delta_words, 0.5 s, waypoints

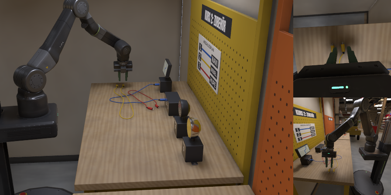R -142 689 2065, -4 94 34, 99 0 13, 30. Base. Camera 744, 0 37 93, 100 -1 0

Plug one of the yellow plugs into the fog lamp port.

R right 2 down 40 away 1 ccw 3
